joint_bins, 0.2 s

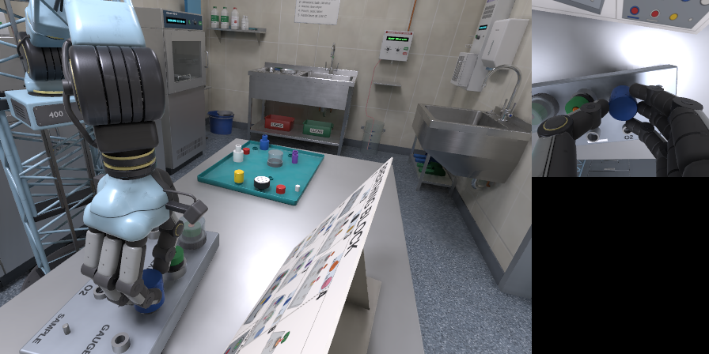R joints 7 51 -11 77 11 54 53, 844 -184 100, 0 1 -100, 29 -96 -1, 40, tips 0 -29 175, 30 22 176, 0 35 178, -30 20 176. Torso joints 553. Base. Camera 1180 -349 439, -54 72 -43, 78 63 6

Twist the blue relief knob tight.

117 130 111 127 143 130 191 43 128 128 128 128 128 128 128 128 128 128 128 128 128 128 128 128
